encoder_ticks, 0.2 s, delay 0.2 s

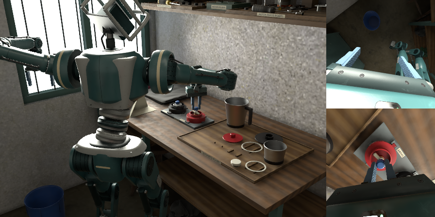R joints 65 52 -76 93 -105 85 -163, 480 -288 91, 0 0 -100, -38 93 0, 24. L joints 56 131 -56 129 111 -82 13, 196 476 285, -1 0 -100, 17 -99 0, 110. Torso joints 398. Base. Camera -1211 -536 779, 90 23 -38, 24 -97 -3
2789,2642,1185,3106,851,3017,197,24,2685,3537,1413,3519,3310,1112,2200,110,398,0,0,2048

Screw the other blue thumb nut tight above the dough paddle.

2779,2640,1191,3102,845,3015,304,0,2685,3537,1413,3519,3310,1112,2200,110,398,0,0,2048
